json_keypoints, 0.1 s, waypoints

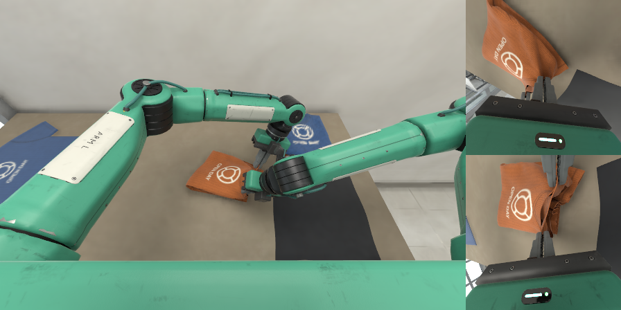R 407 -44 869, 26 43 -86, 0 -89 -45, 4. L 503 -88 874, -30 37 -88, 0 -92 -38, 4. Base. Head 0 52. Camera 131 -2 1407, 61 0 -79, 0 -100 0
{"right": {"points": [375.5, -96.0, 973.0, 406.8, -33.7, 874.7, 406.7, -54.8, 864.1]}, "left": {"points": [539.2, -132.1, 979.9, 503.1, -99.1, 869.6, 503.2, -77.2, 878.7]}, "base": [0.0, 0.0, 0.000], "head": [-0.001, 0.907]}

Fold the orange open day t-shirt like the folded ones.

{"right": {"points": [369.7, -114.8, 940.9, 401.0, -37.4, 853.8, 400.9, -58.3, 838.9]}, "left": {"points": [533.7, -150.9, 956.1, 498.0, -106.1, 849.8, 498.0, -83.3, 862.7]}, "base": [0.0, -0.2, 0.000], "head": [0.002, 0.906]}
